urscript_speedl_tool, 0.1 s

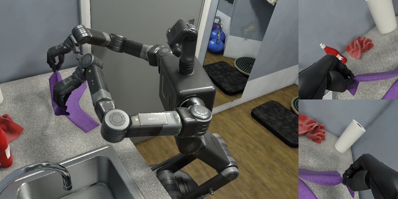R -384 859 1227, -17 99 -3, -97 -17 -17, 0, tips 14 37 125, 22 49 125, 3 48 126, -12 47 122, -27 49 109. L -298 858 979, -15 99 -8, 88 17 45, 0, tips 15 -36 125, 22 -50 126, 3 -48 126, -12 -47 122, -28 -48 110. Base. Camera 1920, 6 64 77, 100 -9 0

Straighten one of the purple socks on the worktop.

speedl(in_tool([-0.023, -0.035, 0.078, 0.04, -0.04, 0.13]), a=5) # right
rq_move(255) # right
set_thumb([0.000, 0.000, 0.000]) # right
set_index([0.000, 0.000, 0.000]) # right
set_middle([0.000, 0.000, 0.000]) # right
set_ring([0.000, 0.000, 0.000]) # right
set_little([0.000, 0.000, 0.000]) # right
speedl(in_tool([-0.004, 0.043, 0.078, -0.04, -0.02, -0.06]), a=5) # left
rq_move(255) # left
set_thumb([0.000, 0.000, 0.000]) # left
set_index([0.000, 0.000, 0.000]) # left
set_middle([0.000, 0.000, 0.000]) # left
set_ring([0.000, 0.000, 0.000]) # left
set_little([0.000, 0.000, 0.000]) # left
set_base([0.000, 0.000, 0.00])
